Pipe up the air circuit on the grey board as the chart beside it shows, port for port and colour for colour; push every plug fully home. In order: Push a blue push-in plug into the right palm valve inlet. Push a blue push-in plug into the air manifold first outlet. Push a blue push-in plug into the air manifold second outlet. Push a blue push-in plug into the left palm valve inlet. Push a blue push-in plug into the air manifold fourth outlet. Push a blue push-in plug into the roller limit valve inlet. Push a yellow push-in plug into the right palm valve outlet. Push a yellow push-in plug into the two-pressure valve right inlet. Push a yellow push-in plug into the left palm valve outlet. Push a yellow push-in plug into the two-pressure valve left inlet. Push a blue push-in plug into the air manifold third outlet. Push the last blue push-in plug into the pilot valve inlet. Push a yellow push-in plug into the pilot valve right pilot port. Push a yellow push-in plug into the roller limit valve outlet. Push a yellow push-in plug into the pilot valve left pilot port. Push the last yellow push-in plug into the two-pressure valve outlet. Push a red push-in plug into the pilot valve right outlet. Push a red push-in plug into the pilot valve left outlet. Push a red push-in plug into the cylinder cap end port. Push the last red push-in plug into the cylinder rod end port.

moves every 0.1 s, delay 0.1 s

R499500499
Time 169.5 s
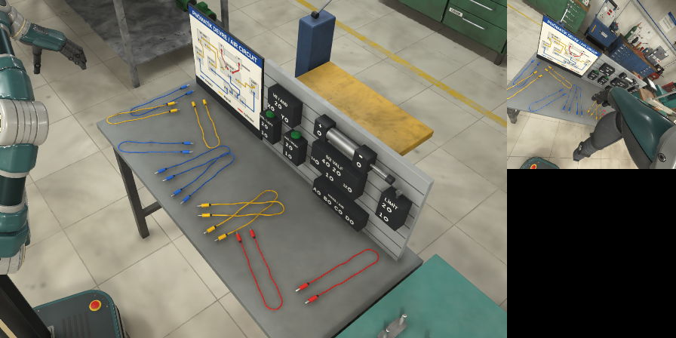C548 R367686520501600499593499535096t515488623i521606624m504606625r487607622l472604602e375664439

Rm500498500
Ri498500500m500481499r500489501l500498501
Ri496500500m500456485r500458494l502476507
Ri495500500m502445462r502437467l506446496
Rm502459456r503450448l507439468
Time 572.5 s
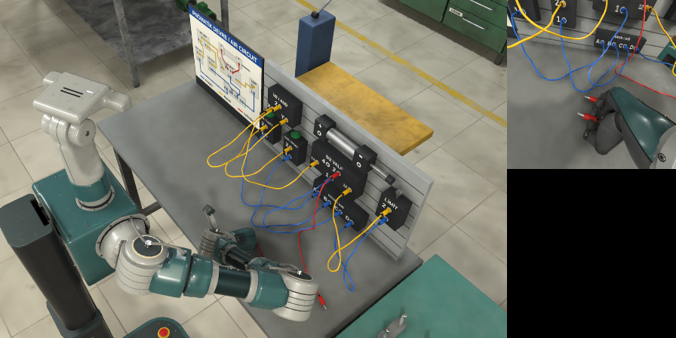C548 R488813467486590541595500533000t518536605i519556607m507545563r490543557l478541551e521740382

R514466506500512500500t500507497i501491496m500500499r500501498e505484505
R520464509500517500500r500500499e505485508
R527463511500522500500t501508496e503487513
R531463512499526500500t501509495i502491494e502488518
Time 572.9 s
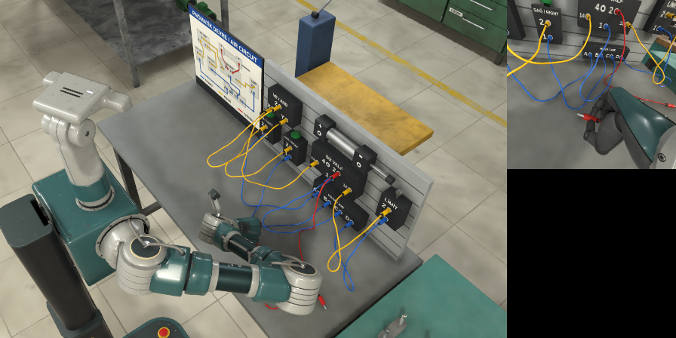C548 R494799469493590543599500517001t517535606i519556608m507545562r490544555l478542550e523734384

R534465513499527499500t501512494i502489493e501490521
R534465514499528499500t502513493i503487492e501488524
R535464515500529500500t502515491i501486490
R535464515500529500500t503518489i499485489
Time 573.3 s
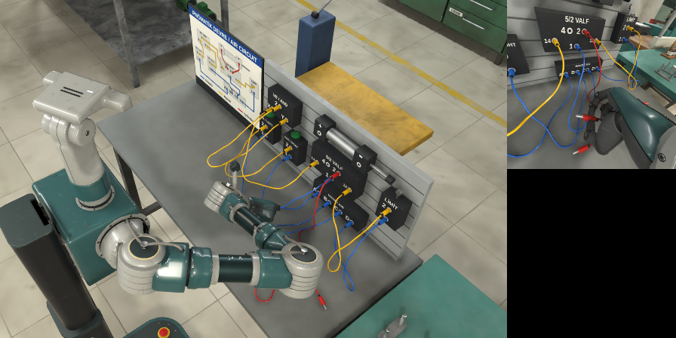C548 R509784474509590542598500479000t517535606i523555608m507545562r490543555l478542550e524729392

R535465514499528499500t504519488i503483488
R534466514499527499500t503517490i503484489e496488528
R533470515499525500500t502513493i502488492e495486528
R532476516500521500500t502508496i502492495e494487527
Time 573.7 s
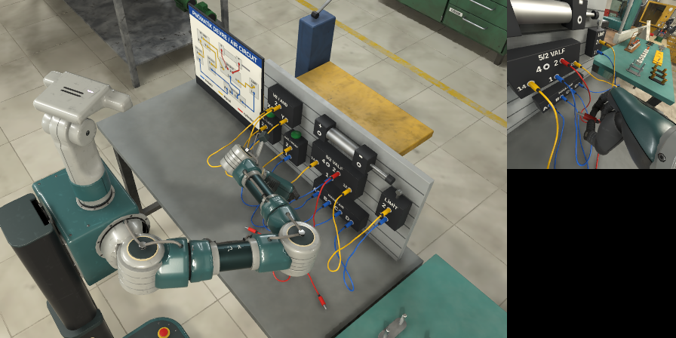C548 R525769480525590534581500441000t518535606i519555608m507545562r490543555l478542550e522724403

R530485517500516499500e494489523
R528493518500511499500t501509495i501491494
R522499516t501511494i501489493
R517502513500502499500t501513493i502488492
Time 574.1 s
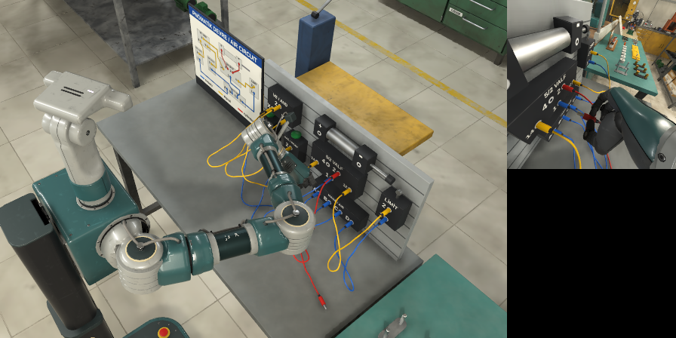C548 R539763487532591527564500423000t518535606i519556608m507545562r490543555l478542550e520720413

R511503509t502515492i503486491
R506503506t502511494i500489493
R502501503t502508496i501492495
Rt501508496
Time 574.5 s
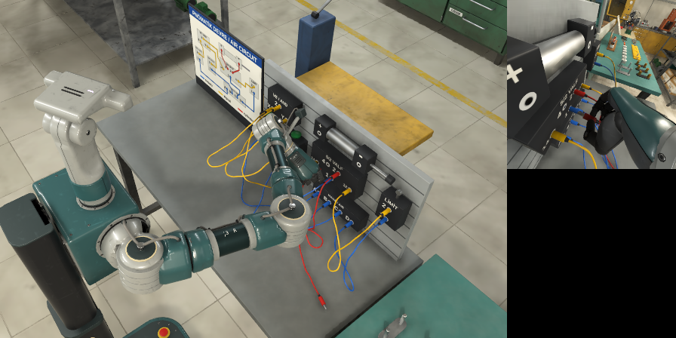C548 R545764491533591526562500422000t518535606i519556608m507545562r490543555l478542550e518720417

hold
hold
hold
hold
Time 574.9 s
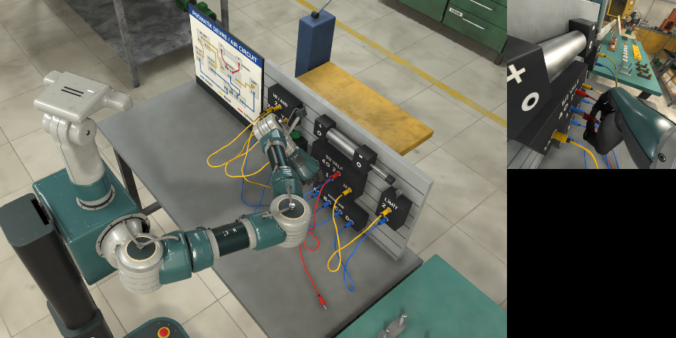C548 R545764491533591526563499422000t518535606i519556608m507545562r490543555l478542550e518720417

hold
hold
hold
hold
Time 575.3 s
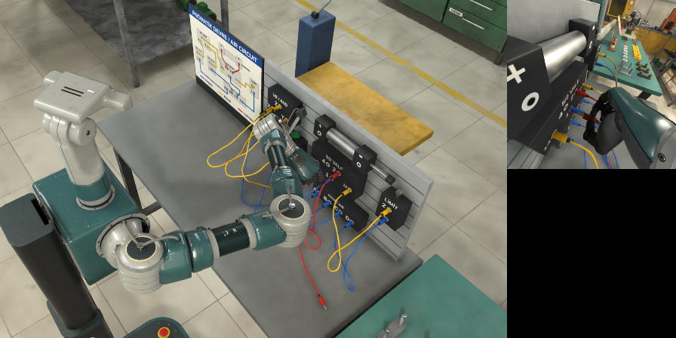C548 R545764491533590526563499422000t518535606i519556608m507545562r490543555l478542550e518720417

hold
hold
hold
hold
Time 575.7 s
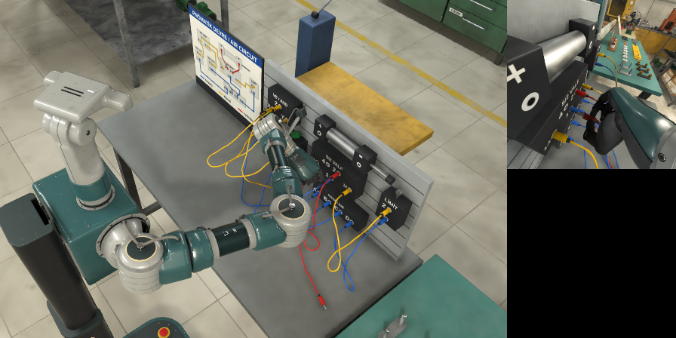C548 R545764491533591526563499422000t518535606i519556608m507545562r490543555l478542550e518720417

hold
hold
hold
R503498504498500502500
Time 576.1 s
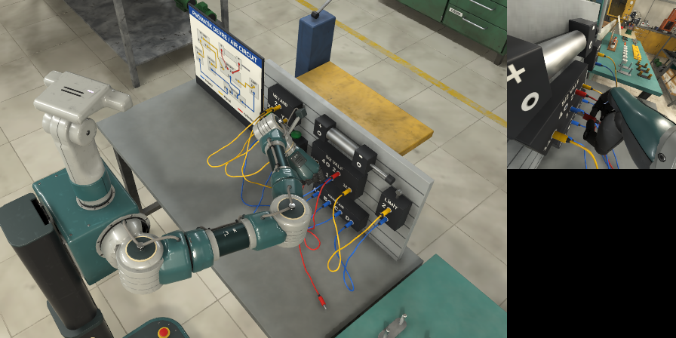C548 R545764491533591526563499422000t518535606i519556608m507545562r490543555l478542550e518720417

R508496507497501504500
R510495509497501505500
R509496509497501504500
R507498506
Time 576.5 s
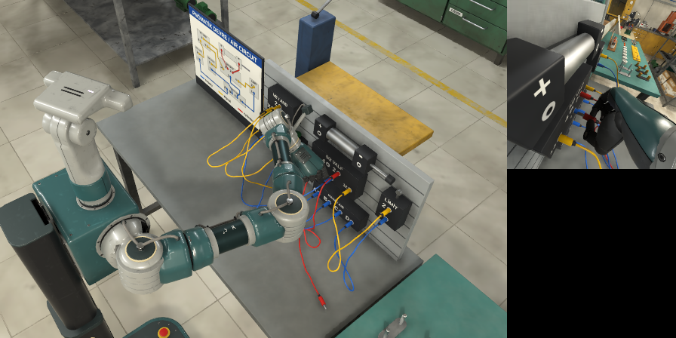C548 R548763494529593523562500422000t518535606i519556608m507545562r490543555l478542550e517719421

R503499504
R501499501500500500500
hold
hold
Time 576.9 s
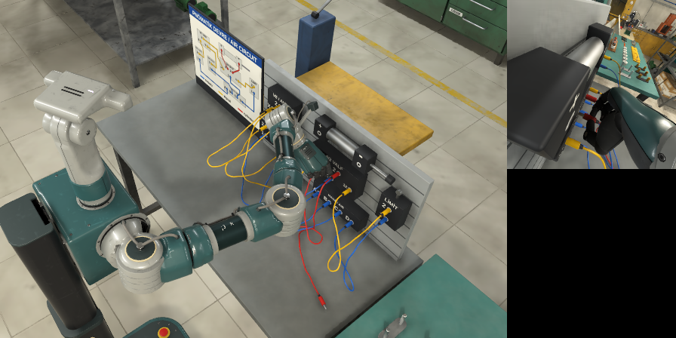C548 R550763495527594521562500421001t518535606i519556608m507545562r490543555l478542550e515718423

hold
R499499501
R500499502t501510495i502490493
hold
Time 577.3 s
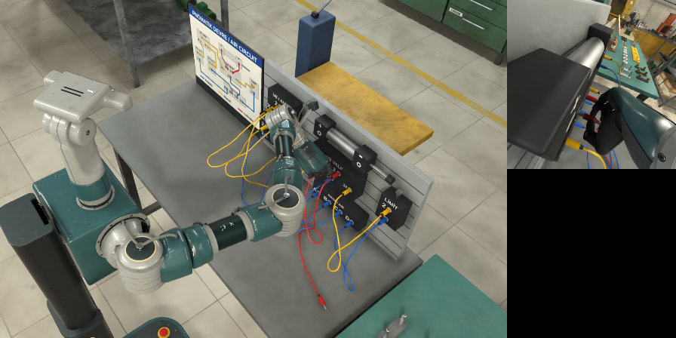C548 R551763496527594521562500421000t518535606i519556608m507545562r490543555l478542550e515718423

R501499502t502512494i503488492m500500501
R501499502t502514493i503486491
R501499503500501500500t503517491i504484489
R502499504500503500500t503519489i504482487
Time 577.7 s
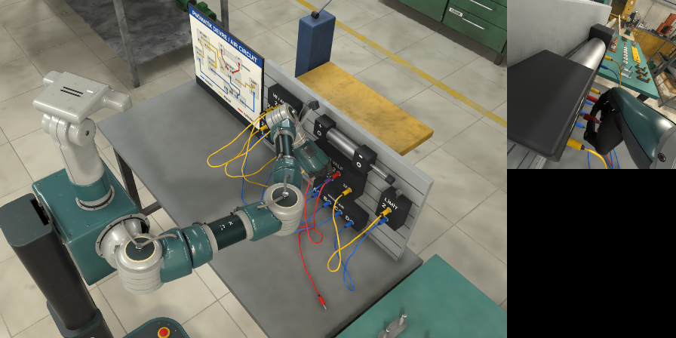C548 R551762496527594521562500421000t517535606i519556608m507545563r490543555l478542550e515718424

R504499505500504500500t504521487i505480485
R504499505500504499500t504523486i505479483
R505499506500504499500
R507499507
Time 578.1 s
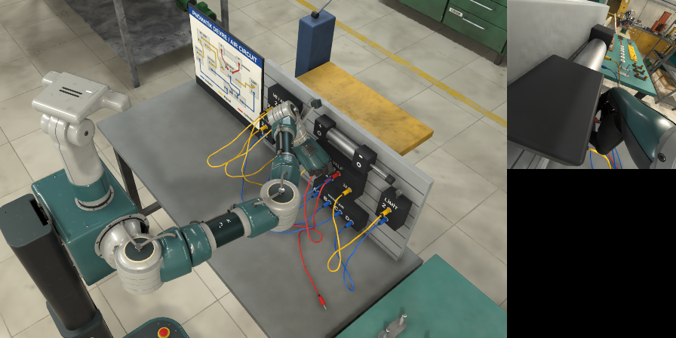C548 R552762497529594519557500418000t516536606i519556608m507545563r490543555l478542550e513718427

R508499507
R507499506
R507499506t505522485
R506500506
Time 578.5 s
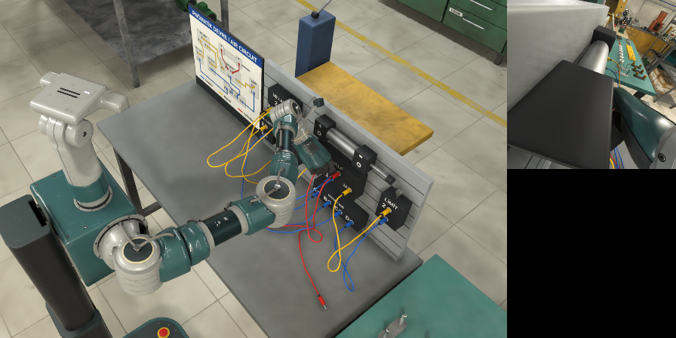C548 R553762498529594519556499417000t514537605i518556608m507545563r490543555l478542550e511718430

hold
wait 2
R502500502t504511494i503487493
R499499500t500499500i500499500e502497498
R498499500i500501500e502495498
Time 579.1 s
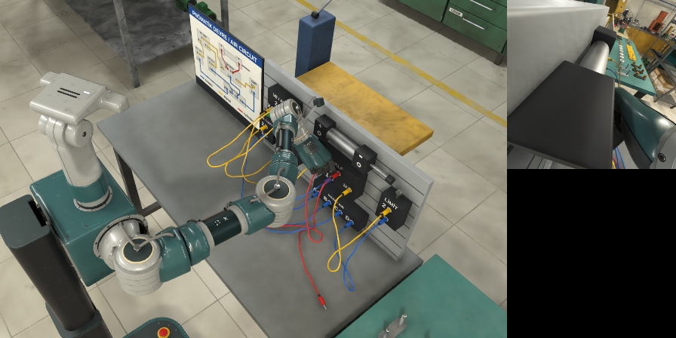C548 R553762498529594519556499417000t513537605i518557608m507545563r490543555l478542550e512717429

Rt500498500i500502500e500499501
R497499500t500498501i500502500
R495497498t500497500i500502499
R493494496t501494501i499507499m500499504r500498504l501498503
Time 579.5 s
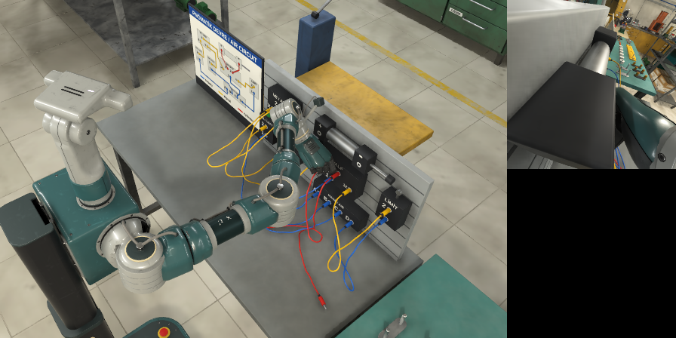C548 R554762499529594519556499417003t513535605i518560609m507545563r490543555l478542550e512717429

R491491494t503495501i499507499m500499506r500499503l500499503
R487487491t503497501i499504500m500500506r500498507l500499504
R482485487t503499500m500500506r500499504l500499502e508491486
R476486483500498500500i500499500m500499505l501498504e510490483
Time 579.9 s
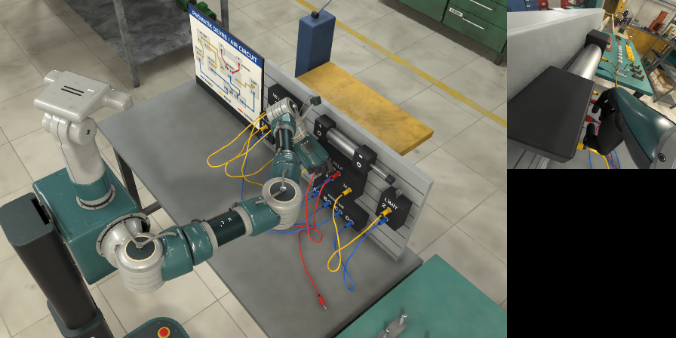C548 R550759496529594519556499417011t515529606i517566608m507544568r490542559l478541554e514716426

R471490480500495500500t501500500i500499500r500500502
R467499480500491500500r500500502l501499503
R464511482500485500500m499500501r500500502e511498475
R465520485500479500500r500500502l500500502
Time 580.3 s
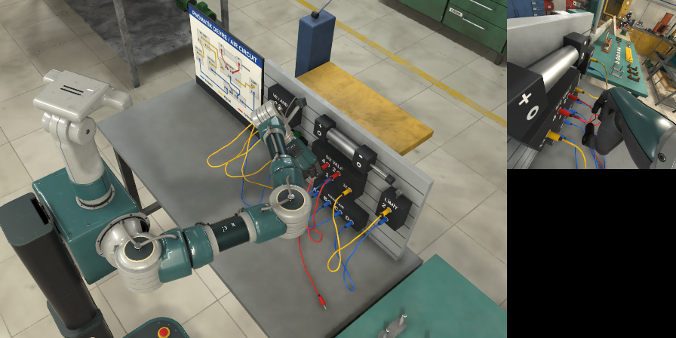C548 R539755488528593522562500422010t517529606i517565608m507543573r490541563l479539558e519713417

R468525487500473501500m500500501
R473525490500469501500
R477524492500467500500r500500501e508506467
R480521494500466500500e507501466
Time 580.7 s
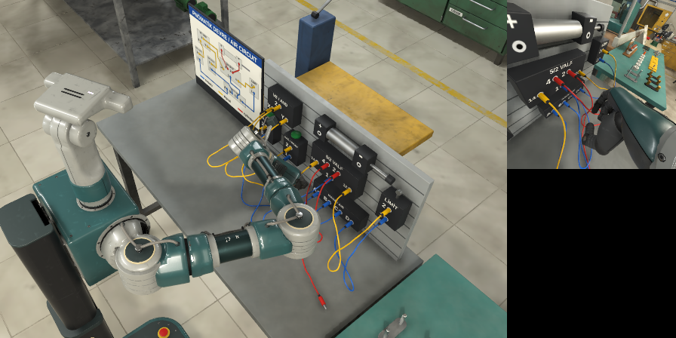C548 R526764483518593531586500449010t517529606i517565608m506543574r490541565l478539559e523715405

R481519494500465501500
R482518494500465501500
R483518494501465501500
R484517495501465501500e501502461
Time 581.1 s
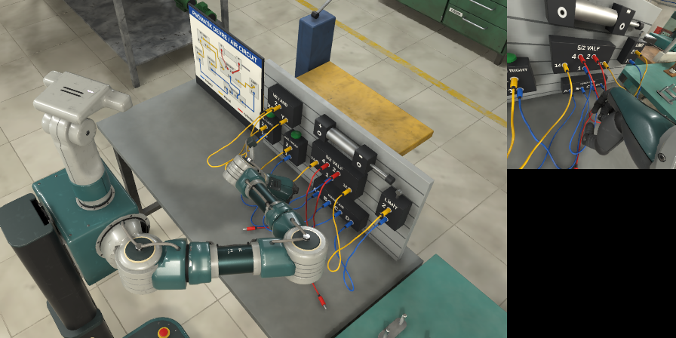C548 R517773481501593536600500497010t517529606i517565608m506543574r490541566l478539559e525716390

R485516496501465500500e499499466
R487514497501465500500e498498469
R488514498500465501500e498498473
R490513498500465501500e498494481
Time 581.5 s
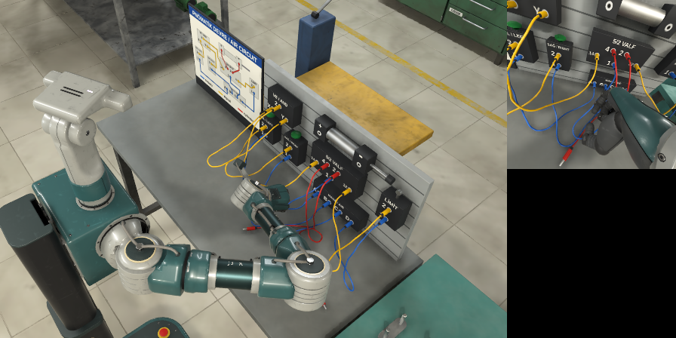C548 R510780479484593533589500546010t517529606i517565608m506543574r490541566l478539559e526717376

R490512498500465501500e499488489
R490512498500465501500e501480499
R489511499500465501500
R492508500501471501500
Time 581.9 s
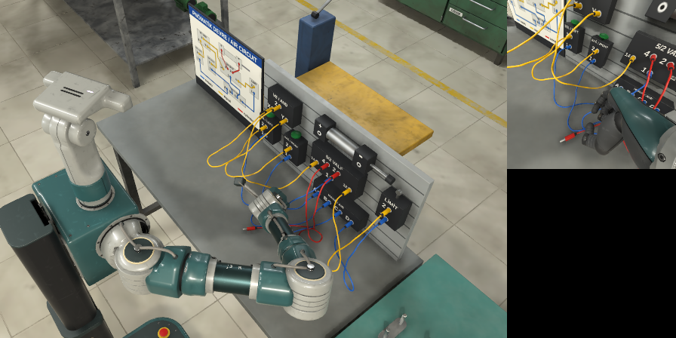C548 R505786477469593519555501584010t517529606i517565608m506543574r490541566l478539559e525712372

R495505501501478501500e501480515
R495505500500482500500e500501508
R493508499500480500500e501524499
R490513499500477500500e500539498
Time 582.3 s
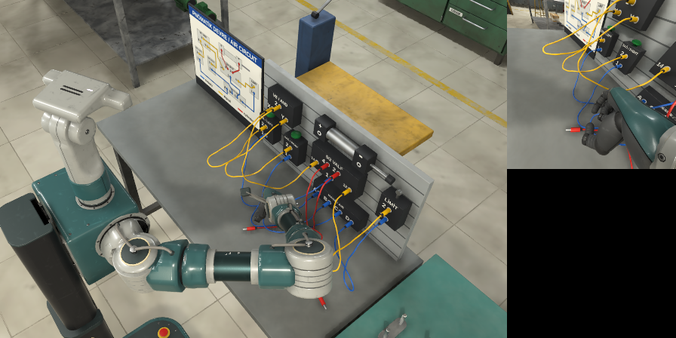C548 R503789476464593508522500597010t517529606i517565608m506543574r490541566l478539559e526705378

R490519499501477501500e499538503
R490528499501481501500
R493530500500488500500
R496528500500494500500
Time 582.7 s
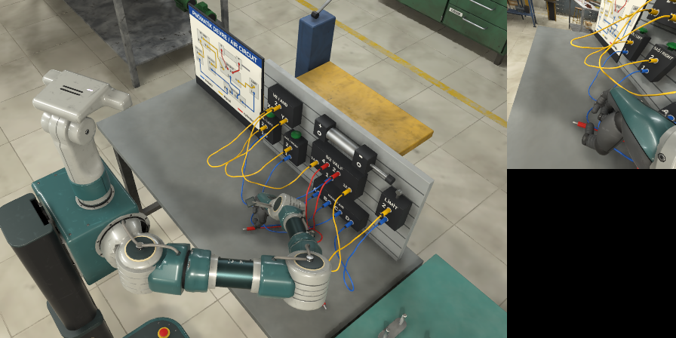C548 R500797476462593497492500600010t517529606i517565608m506543574r490541566l478539559e525720379

R497525499
R498518499
R498511500
hold
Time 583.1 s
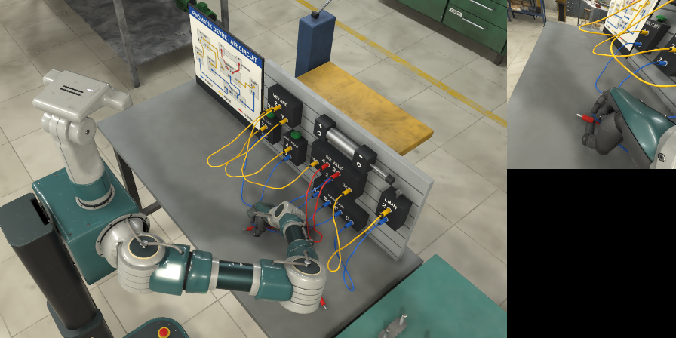C548 R499807475462592495487500599010t517529606i517565608m506543574r490541566l478539559e524728381

hold
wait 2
R498500500
R497501501
R496502501
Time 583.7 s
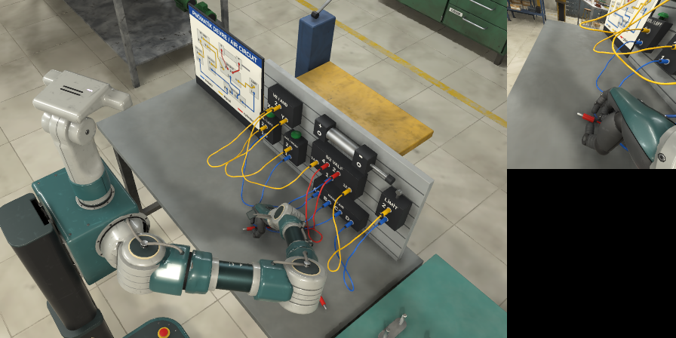C548 R499809475462593495487500599010t517529606i517565608m506543574r490541566l478539559e524728381

R495503501
R494503502500499499500
R494503502
R495503502
